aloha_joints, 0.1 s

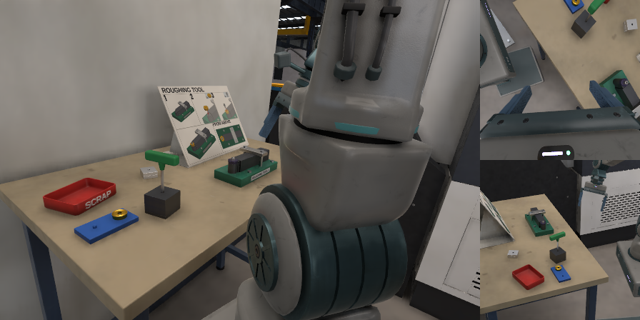R joints 22 -3 -32 127 23 63 37, 304 -209 200, 26 29 -92, 95 -26 18, 110. Torso joints 520. Base. Camera -47 198 338, 71 -62 -32, -63 -77 8
[0.390, -0.050, -0.566, 2.211, 0.406, 1.106, 0.640, 1.00, 0.520, 0.000, 0.000, 0.000]

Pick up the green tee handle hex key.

[0.221, 0.059, -0.386, 2.076, 0.259, 1.075, 0.768, 1.00, 0.520, 0.000, 0.000, 0.000]
